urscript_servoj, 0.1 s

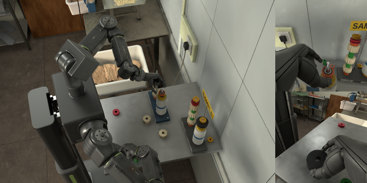R joints 62 63 -113 130 98 -40 -34, 171 -129 27, -53 0 -85, 0 100 0, 30, tips 13 10 105, 13 70 106, 5 36 59, -8 33 52, -17 33 47. L joints 88 50 -100 144 24 -75 136, 441 59 235, 28 -57 -77, -94 -33 -9, 29, tips 12 -10 105, 12 -67 106, 5 -37 62, -8 -34 55, -18 -33 49. Torso joints 802. Base. Camera 91 -784 1476, 16 57 -81, 95 -32 -4
servoj([1.0782, 1.1035, -1.9804, 2.2632, 1.7191, -0.7007, -0.5905]) # right
rq_move(160) # right
set_thumb([0.013, 0.010, 0.105]) # right
set_index([0.013, 0.070, 0.106]) # right
set_middle([0.005, 0.036, 0.059]) # right
set_ring([-0.008, 0.033, 0.052]) # right
set_little([-0.017, 0.033, 0.047]) # right
servoj([1.5319, 0.8806, -1.7378, 2.5071, 0.4163, -1.3097, 2.3754]) # left
rq_move(163) # left
set_thumb([0.012, -0.010, 0.105]) # left
set_index([0.012, -0.067, 0.106]) # left
set_middle([0.005, -0.037, 0.062]) # left
set_ring([-0.008, -0.034, 0.055]) # left
set_little([-0.018, -0.033, 0.049]) # left
set_torso([0.802])
set_base([0.000, 0.000, 0.0000])

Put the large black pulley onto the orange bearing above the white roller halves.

servoj([1.1533, 1.0989, -1.9038, 2.3187, 1.7604, -0.7466, -0.4610]) # right
rq_move(206) # right
set_thumb([0.014, 0.026, 0.102]) # right
set_index([0.014, 0.054, 0.104]) # right
set_middle([0.005, 0.036, 0.056]) # right
set_ring([-0.008, 0.033, 0.050]) # right
set_little([-0.017, 0.033, 0.045]) # right
servoj([1.6641, 0.9833, -1.6845, 2.4568, 0.7049, -1.1247, 2.2092]) # left
rq_move(170) # left
set_thumb([0.013, -0.012, 0.105]) # left
set_base([0.000, 0.000, 0.0001])
